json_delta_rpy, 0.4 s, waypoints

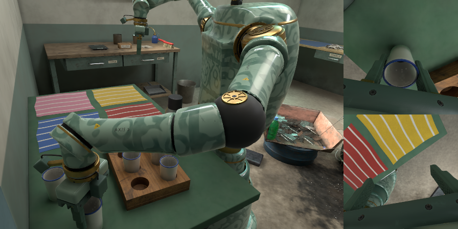R 405 -388 1062, 5 0 -100, 0 -100 0, 110. L 504 435 852, -1 0 -100, -42 -91 1, 51. Base. Camera 383 805 1297, -13 -88 -45, -99 11 6

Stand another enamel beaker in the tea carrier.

{"right": {"position": {"x": 0.1, "y": -0.2, "z": -0.1}}, "left": {"position": {"x": -0.3, "y": 0.3, "z": 6.2}, "grip": 0.42}, "base": {"forward": 0.2, "left": 0.0, "turn_left": 0.0}}
